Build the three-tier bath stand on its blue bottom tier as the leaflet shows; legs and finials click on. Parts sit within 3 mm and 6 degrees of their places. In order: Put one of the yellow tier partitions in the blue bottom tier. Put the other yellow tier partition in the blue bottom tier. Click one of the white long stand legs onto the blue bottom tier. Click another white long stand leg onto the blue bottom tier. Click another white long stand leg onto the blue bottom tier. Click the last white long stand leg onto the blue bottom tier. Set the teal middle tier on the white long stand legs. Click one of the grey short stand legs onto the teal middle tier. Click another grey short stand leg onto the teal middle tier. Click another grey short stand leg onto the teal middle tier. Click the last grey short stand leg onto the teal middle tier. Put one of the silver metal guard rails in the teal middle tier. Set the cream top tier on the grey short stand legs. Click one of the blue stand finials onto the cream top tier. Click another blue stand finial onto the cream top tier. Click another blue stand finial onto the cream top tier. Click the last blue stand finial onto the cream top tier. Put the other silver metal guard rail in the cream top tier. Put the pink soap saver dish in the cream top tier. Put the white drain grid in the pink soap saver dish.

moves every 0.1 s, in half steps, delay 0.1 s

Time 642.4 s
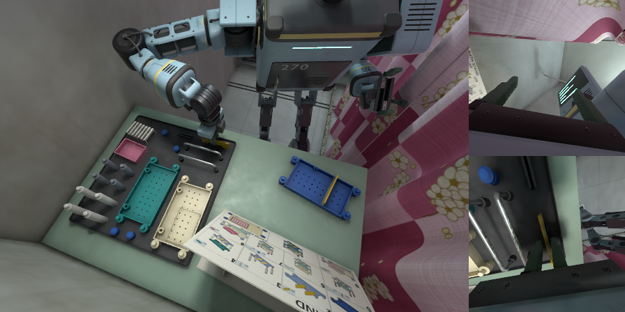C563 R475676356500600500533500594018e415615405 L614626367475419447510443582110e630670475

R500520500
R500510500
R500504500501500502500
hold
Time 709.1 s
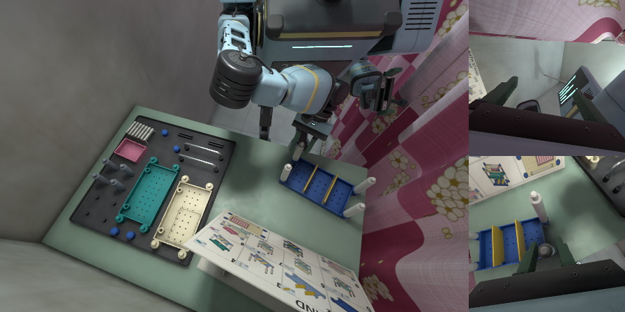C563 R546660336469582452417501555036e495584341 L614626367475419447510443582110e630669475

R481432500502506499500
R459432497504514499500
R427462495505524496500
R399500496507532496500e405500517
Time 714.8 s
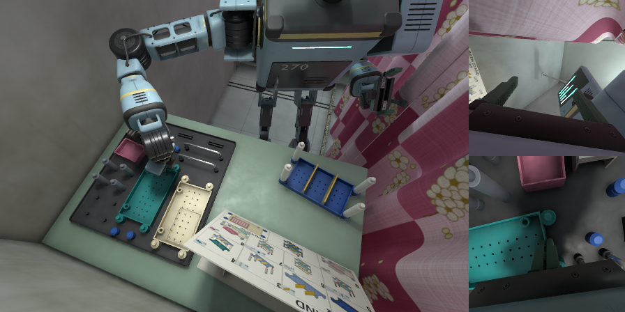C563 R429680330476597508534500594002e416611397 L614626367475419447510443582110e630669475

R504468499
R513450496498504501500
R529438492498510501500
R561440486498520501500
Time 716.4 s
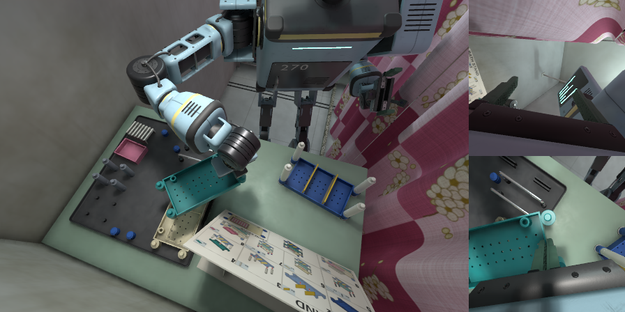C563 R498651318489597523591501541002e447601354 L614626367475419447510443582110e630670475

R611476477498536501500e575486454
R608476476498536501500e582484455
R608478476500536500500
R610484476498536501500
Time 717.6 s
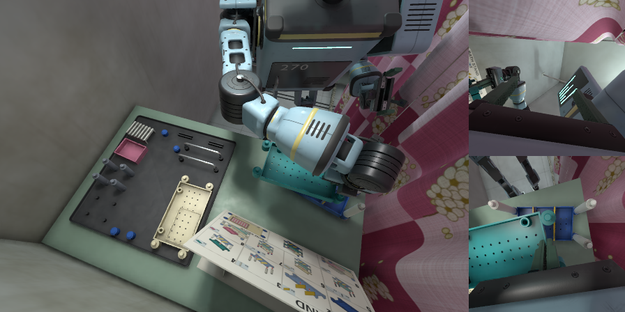C563 R571643303510597524591501459002e508597338 L614626367475419447510443582110e630670475

R571500485498522501500
R544504487498514501500
R527506493500510500500
R513504496
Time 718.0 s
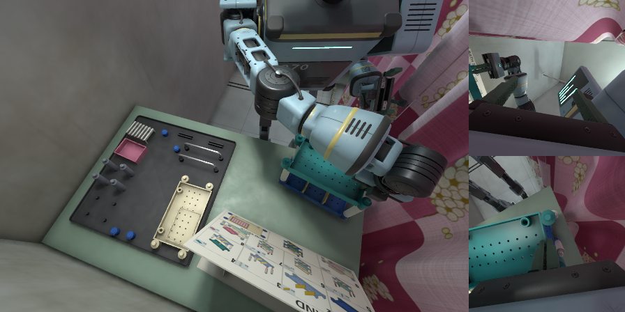C563 R584644300513597522584501446002e522598342 L614626367475419447510443582110e630670475

R506502498501502502500
R500500500
hold
hold
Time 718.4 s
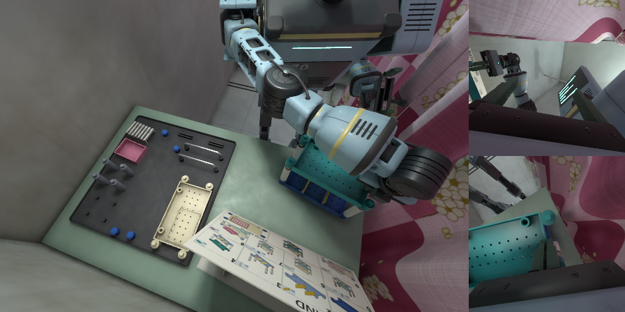C563 R586645300513597522583501444002e523598342 L614626367475419447510443582110e630670475

hold
hold
R502498506503498501500
R505500509504498501500
R504506507
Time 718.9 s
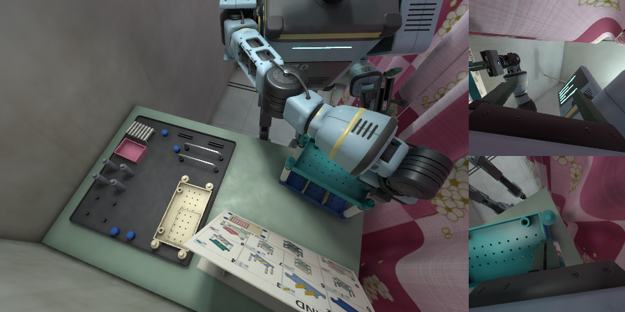C563 R586644301513596523584502445002e524599342 L614626367475419447510443582110e630670475

R499512504
R498518501
R498520501
R501520502
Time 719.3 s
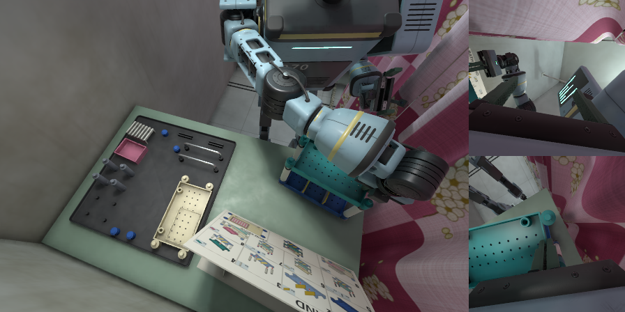C563 R586648301513596524584502445002e523601342 L614626367475419447510443582110e630670475

R498516501
R500512500
R498508501
hold
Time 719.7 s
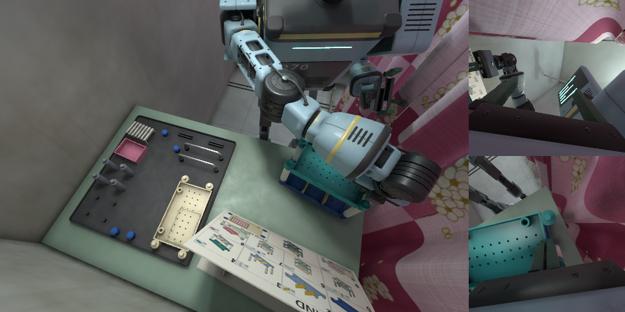C563 R586651301514596524584502445002e523602341 L614626367475419447510443582110e630670475

hold
hold
R500502500500498500538
R500500500
R501490502
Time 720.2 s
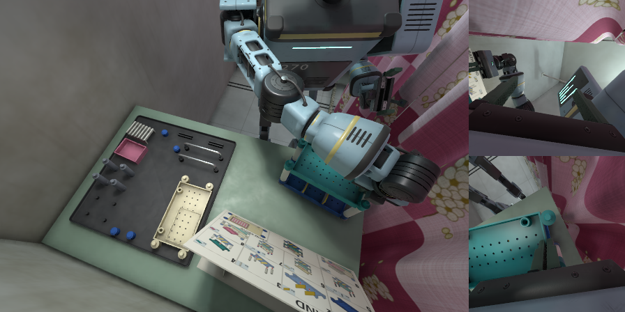C563 R586651301514596524584501446018e523602341 L614626367475419447510443582110e630670475

R499478503
R486466503500496500500
R468462505500490500500e465488491
R434472512502480499500
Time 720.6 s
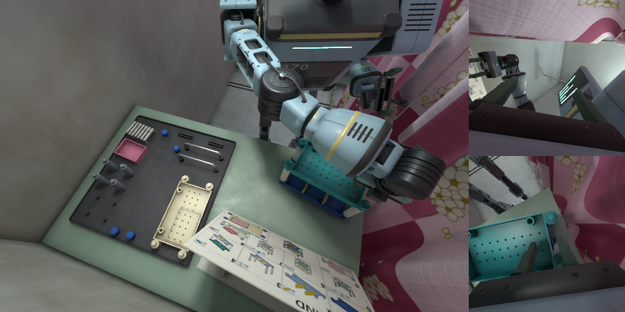C563 R583644302513596524586501449040e519599341 L614626368475419447510443582110e630670475

R405490517504470499500
R388498519504464499500
R385500522504462501500
R387502521504462501500
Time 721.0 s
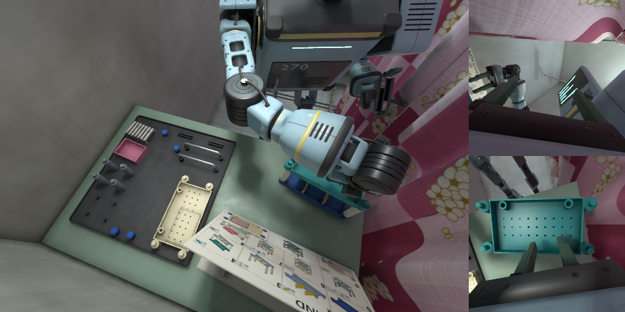C563 R561643305507596528596501472040e496599337 L614626367475419447510443582110e630669475

R389502521504464501500
R386502519504464501500e408486514
R386504519504462501500e412472521
R387504521506462500500e418472526
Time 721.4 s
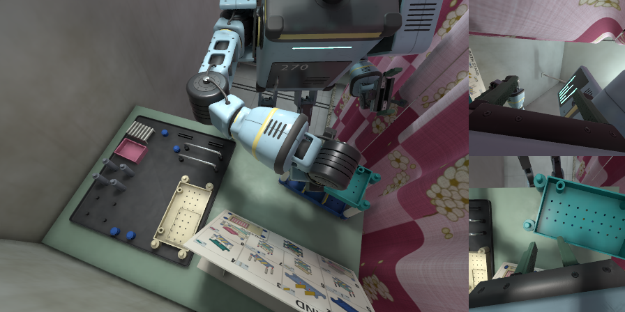C563 R536643309499595530600501499040e476597340 L614626367475419447510443582110e630670475

R389506521504464499500e417484530
R388510519504464501500e424486532
R386510518504464501500e427488535
R387512517504464501500e429484541
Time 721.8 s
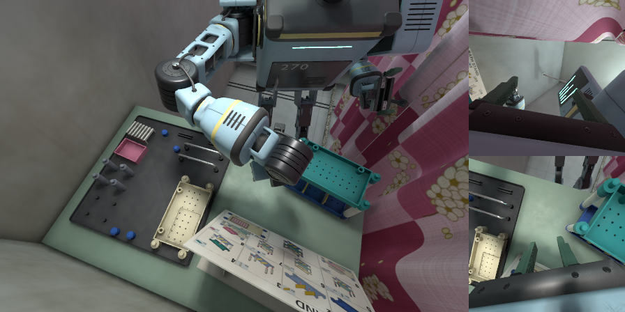C563 R512645313491595531596501526040e459594347 L614626367475419447510443582110e630670475

R388510519503464501500e434480543
R388508519503464501500e437490545
R388510519503464501500e439494546
R389512516503464501500e443490549
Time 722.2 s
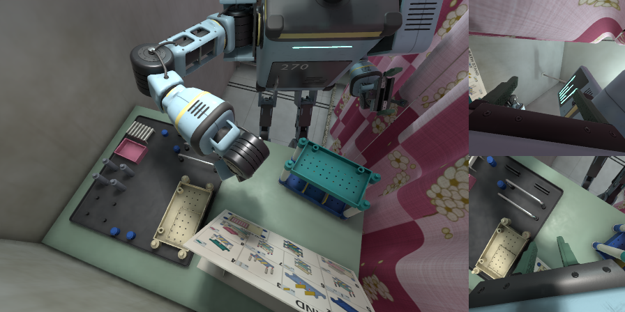C563 R488647317482594529586501551040e444591358 L614626367475419447510443582110e630669475

R389510516503464501500e447498550
R389508516503464501500e445508555
R388512519503464503500e447514556
R387510517503464503500e450514559
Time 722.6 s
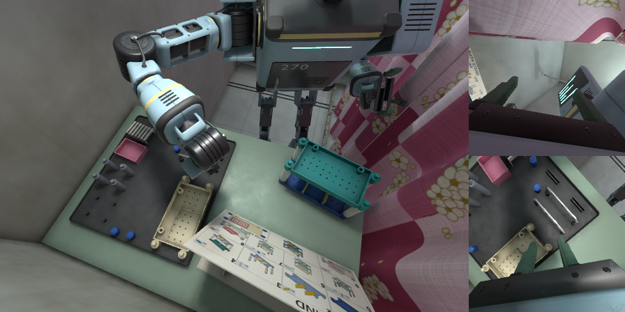C563 R463650320474593524569501572040e432592370 L614626367475419447510443582110e630669475

R389510516503462503500e455514560
R389510516503462501500e458514563
R391510516501464502500
R389510516501464504500
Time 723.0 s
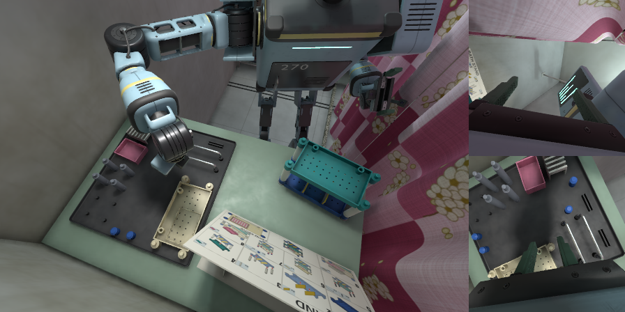C563 R439652323467593517547500588040e423596383 L614626367475419447510443582110e630670475

R389510516501462504500
R391512514503464501500
R391512514503464501500
R391510516501462504500
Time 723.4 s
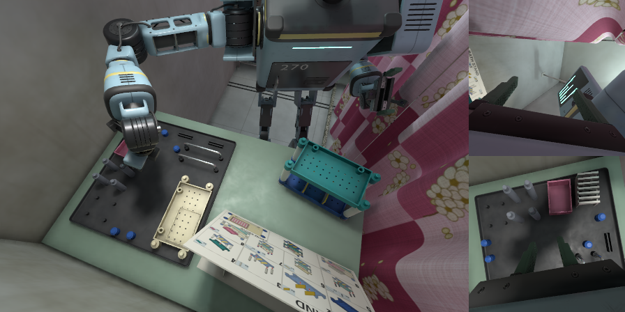C563 R415654326462592509521500598040e417601397 L614626367475419447510443582110e630670475

R391510516499462504500
R391510516499464503500
R395512514501466502500
R411514511501470504500
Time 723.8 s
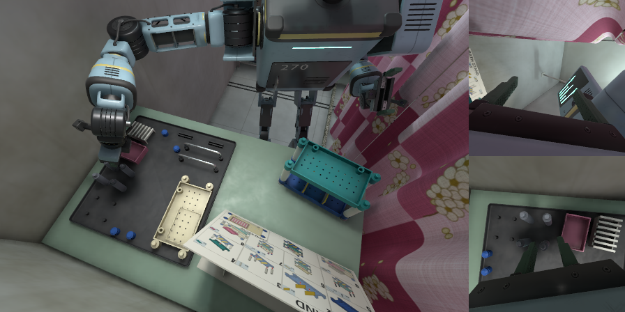C563 R392656329459591498495500600040e414606408 L614626368475419447510443582110e630670475

R431514509499476503500
R457516504499484503500
R478518503501492502500
R492512501500496500500
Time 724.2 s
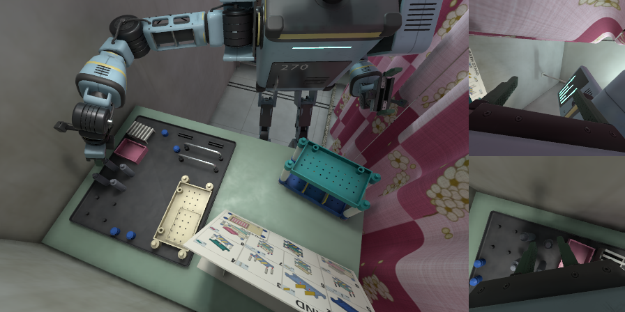C563 R381660331458591493482500598040e413608412 L614626368475419447510443582110e630670475

R497504499
hold
R500500500
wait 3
R499516498
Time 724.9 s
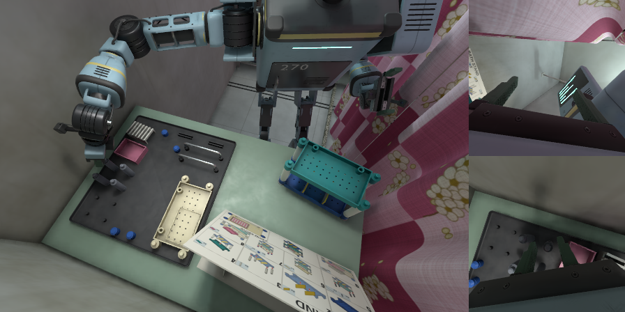C563 R380661331459591492481500598040e413608412 L614626367475419447510443582110e630670475

R497536497
R497554499
R498562501
R498552501
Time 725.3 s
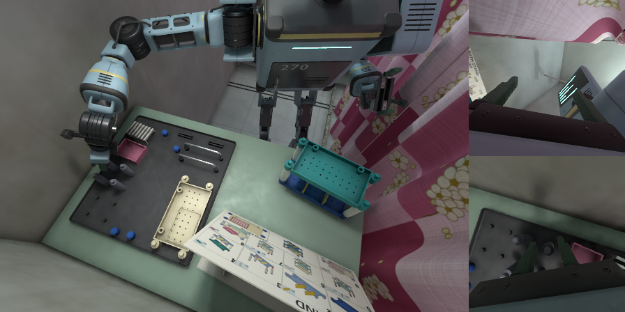C563 R380671330459591492481500598040e413609410 L614626367475419447510443582110e630670475

R500536500501500502500
R500518500
hold
hold
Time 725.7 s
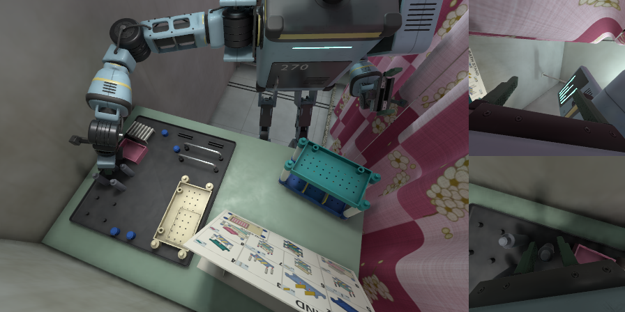C563 R380676330458590492481500598040e414609409 L614626367475419447510443582110e630670475

R501500502
hold
R500500500500500500460
hold
hold
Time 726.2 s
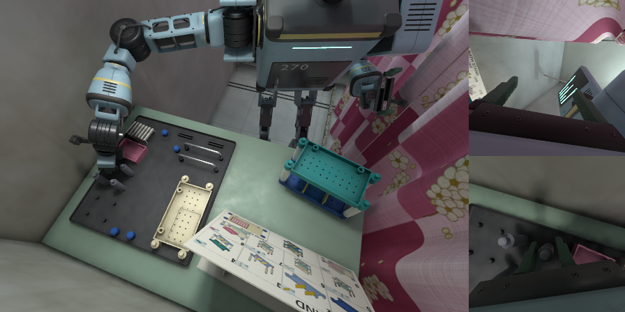C563 R380676330458590492481500598021e414609409 L614626367475419447510443582110e630670475

hold
hold
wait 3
R500486500
R504470499
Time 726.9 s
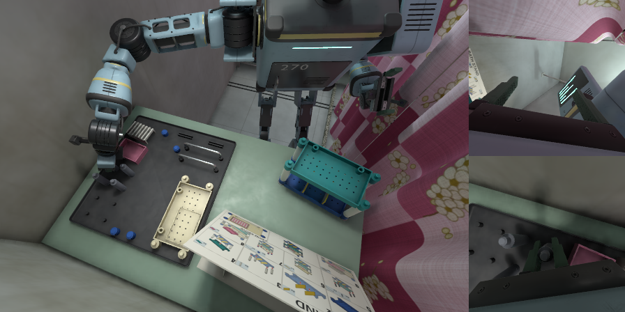C563 R380675330458590492481500598020e414609410 L614626367475419447510443582110e630670475

R509452497499498498500
R520438495499496498500
R535424490500492500500
R552418485500488500500
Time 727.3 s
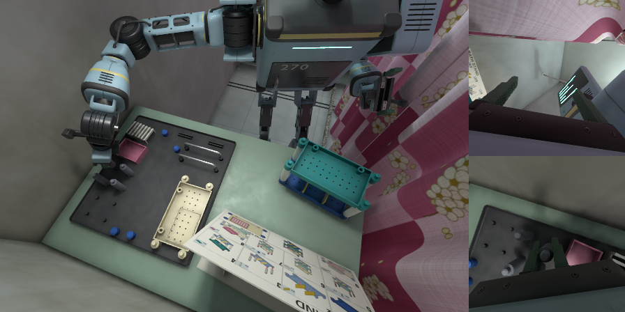C563 R384662329459591490478500598020e413608412 L614626367475419447510443582110e630670475

R572432482500484500500
R590454478500480500500
R599474475502478499500
R605486473502478499500e501486477
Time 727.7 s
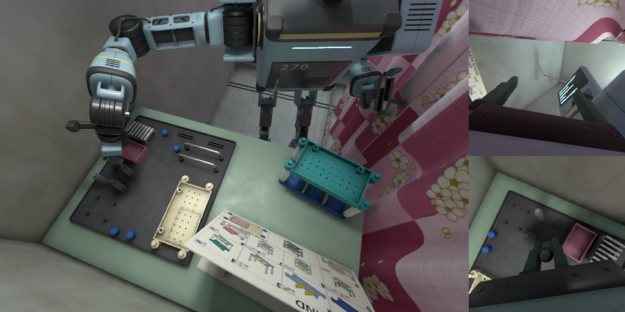C563 R402651325460590485464500593020e414607410 L614626368475419447510443582110e630670475

R606490475499476498500e502482474
R607490474499476498500e504480469
R606490475500476500500e508478461 Le500500500
R607490474500476500500
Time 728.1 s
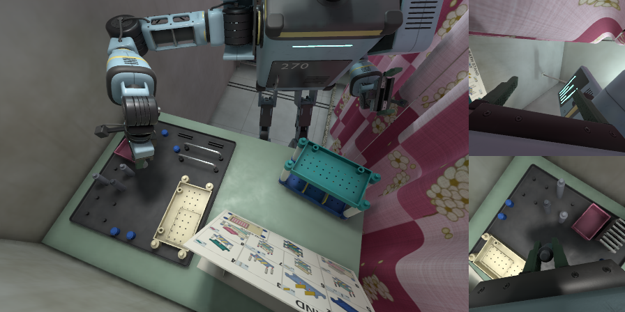C563 R426649320463590478448500586020e415602403 L614626367475419447510443582110e630669475

R607488474499476498500
R606488475501476497500
R606490477501476497500e523470444 Le500502500
R607490474500476500500
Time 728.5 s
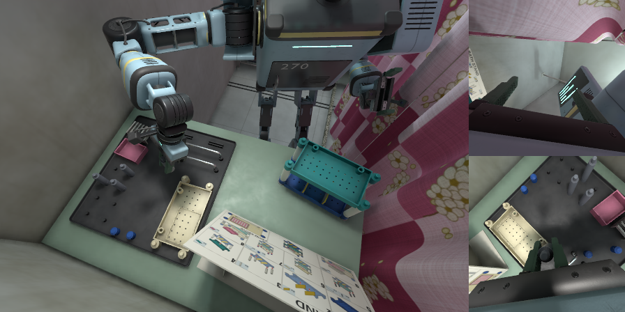C563 R449646315468591472434500575020e419597392 L614626367475419447510443582110e630669475

R606488475500476500500
R606490477499476498500
R606490477499476498500e542472437
R607488474500476500500e548468435
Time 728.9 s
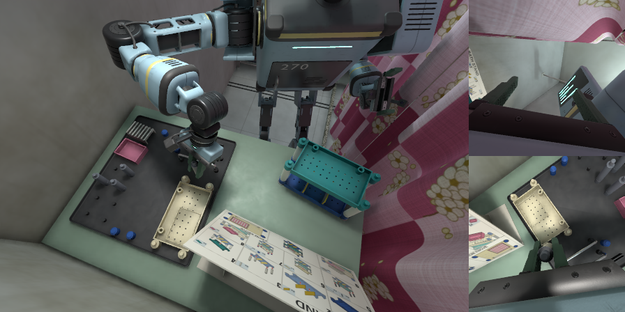C563 R472644310474591467421500562020e427591378 L614626367475419447510443582110e630670475

R607486474500476500500e554470435
R606488477500476500500
R606490475499476498500
R606490475499476498500
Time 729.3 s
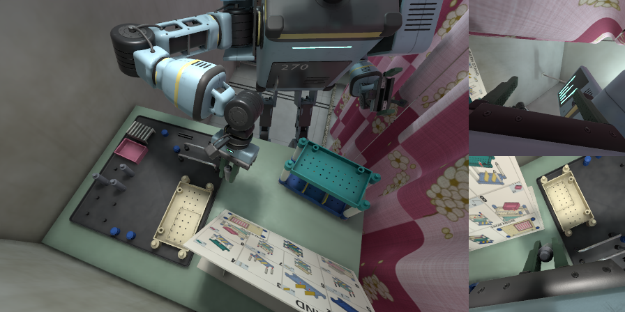C563 R495642305480591463411500546020e439586364 L614626367475419447510443582110e630670475

R606490477500476500500
R608490476500474500500e572482450
R608488476499476498500
R606488477498476501500
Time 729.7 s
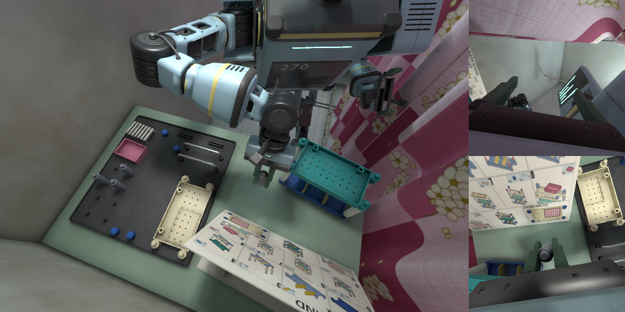C563 R519639300487591460404500530020e455583353 L614626367475419447510443582110e630669475

R606490477498476501500
R608488476499476498500
R608488476499476498500
R606488477498476501500e585496476
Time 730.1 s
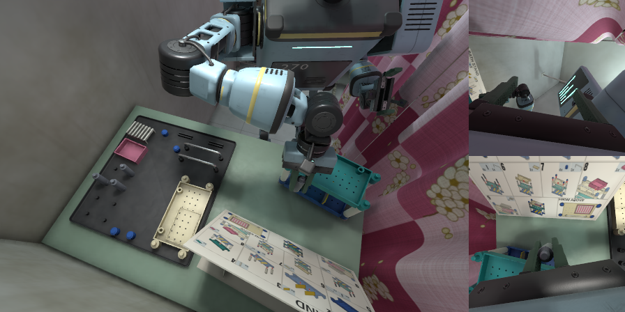C563 R542637295495591458401500512020e472583345 L614626367475419447510443582110e630669475

R606490477498476501500e587494481
R608488476500474500500
R609486478499474498500
R605490479499476498500
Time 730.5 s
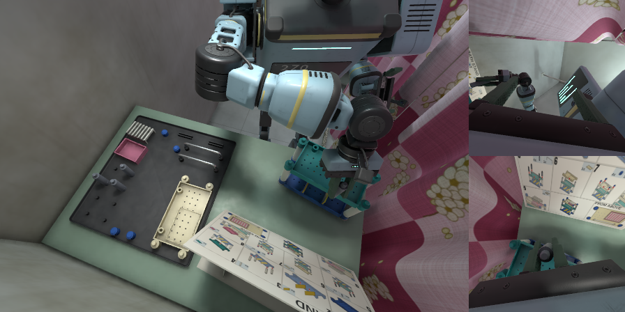C563 R566635291503591458400500493020e492583341 L614626368475419447510443582110e630670475

R588492481498480501500
R569496485498484501500
R547502490497490499500
R529504492499494498500
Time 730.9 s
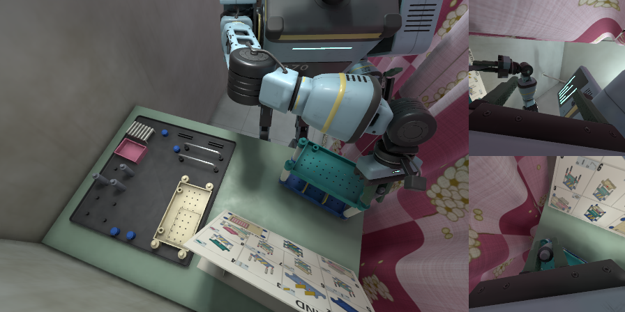C563 R582634288508591459402500481020e506585341 L614626367475419447510443582110e630670475

R513504496
R506502498
hold
hold
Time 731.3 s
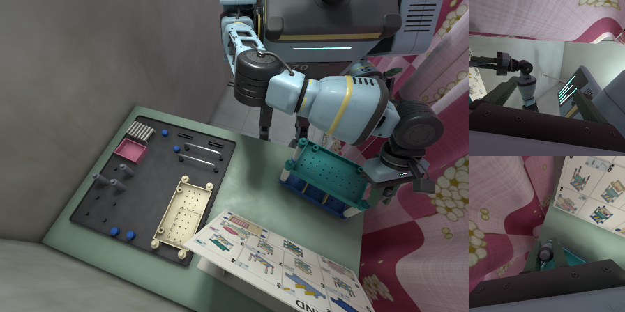C563 R584634287508591459402500480020e508586341 L614626367475419447510443582110e630670475

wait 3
R498508501
R498516501
R498520501
R498522501
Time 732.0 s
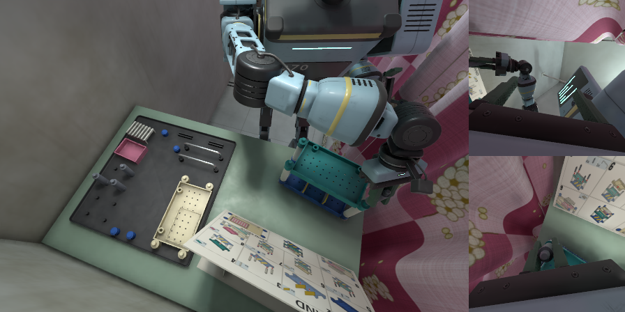C563 R584637287509591459402500480020e507587340 L614626367475419447510443582110e630670475

R500524500
R500528500500498500500
R501530502
R499532503
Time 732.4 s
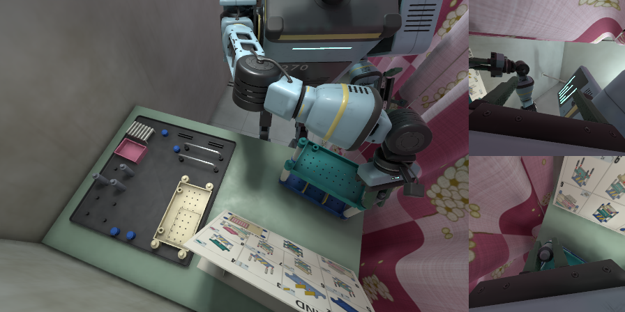C563 R584641287509590458402501480020e507589340 L614626368475419447510443582110e630670475

R499532503
R499530503
R499518503
R499506503
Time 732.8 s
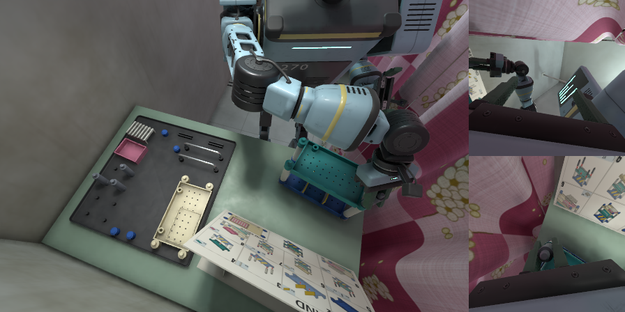C563 R584641287510590458402501480020e507589340 L614626368475419447510443582110e630670475

R499502503
hold
hold
hold
R500500500500500500500
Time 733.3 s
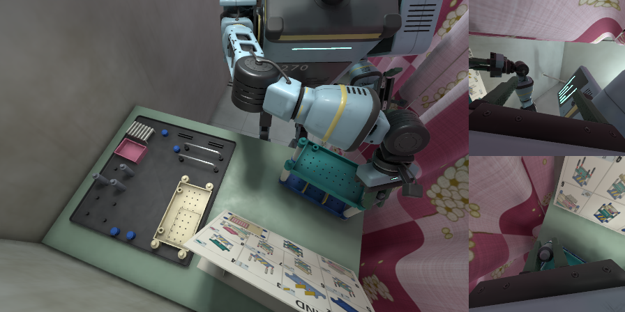C563 R584641287510590458402501479020e506589340 L614626367475419447510443582110e630670475

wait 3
R500500500500500500519
R499500503
R499500503501500502500
hold
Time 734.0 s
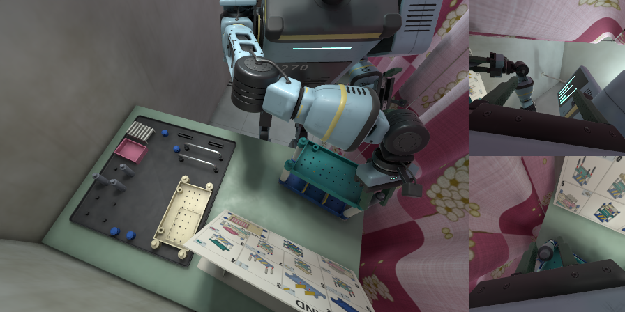C563 R583641287509591458402501479039e506589340 L614626368475419447510443582110e630670475

hold
R500492500
R500482500
R500466500
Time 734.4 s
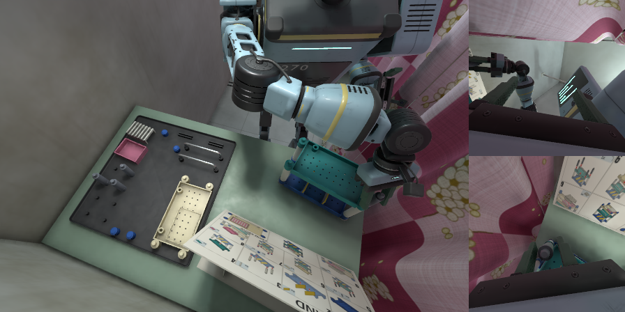C563 R583639287509591458402500479039e507588340 L614626367475419447510443582110e630670475

R500450500
R488432502500502500500
R470422506
R439444512498506501500
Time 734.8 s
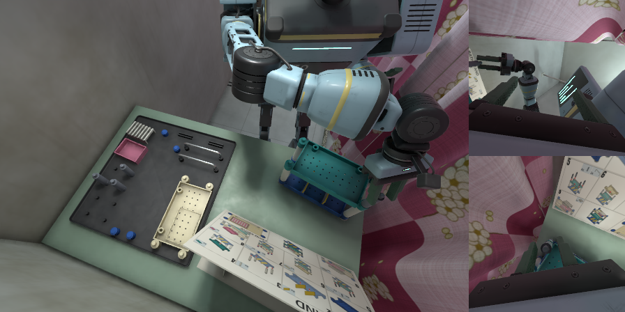C563 R580625288509590458402500480039e505582342 L614626367475419447510443582110e630670475

R409482518498508501500
R394510519497508499500
R393520519497510499500
R393524521500510500500
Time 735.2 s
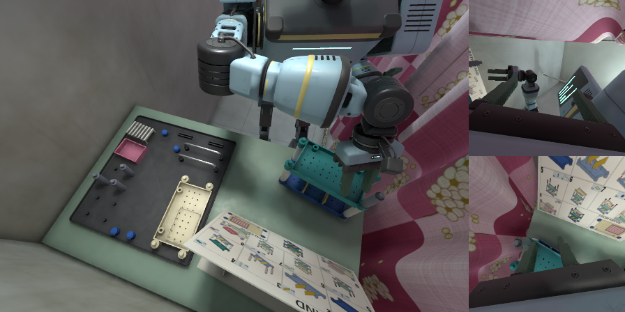C563 R559624292506589455401500487039e483579343 L614626367475419447510443582110e630670475

R395524521500508500500
R393524521498508501500
R393524521498510501500e407508536
R395524521500510500500e410510541
